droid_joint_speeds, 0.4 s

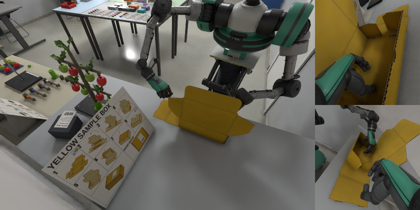R joints 115 40 -143 75 -4 55 75, 531 -192 885, 0 17 -99, -1 99 17, 12, tips 17 27 106, 18 65 107, 6 43 74, -10 40 66, -22 39 60. L joints 21 24 -27 108 31 -71 -2, 486 96 797, 0 0 -100, -82 57 0, 45, tips 15 -15 125, 24 -75 125, 7 -77 125, -9 -40 66, -21 -39 59. Torso joints 253. Base. Camera 1005 167 1497, -49 -44 -75, -61 79 -6

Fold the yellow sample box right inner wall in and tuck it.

[-0.81, 0.08, 0.66, -0.60, -0.43, 0.23, -0.13, 0.86, 0.000, 0.000, 0.000, 0.000, 0.000, 0.000, 0.000, 0.000, 0.000, 0.000, 0.000, 0.000, 0.000, 0.000, 0.000, 0.00, 0.00, 0.00, 0.01, 0.00, -0.01, 0.00, 0.48, 0.000, 0.000, 0.000, 0.000, -0.006, 0.000, 0.000, -0.003, -0.001, 0.000, 0.000, 0.000, 0.000, 0.000, 0.000, -0.003, 0.000, 0.000, 0.000]
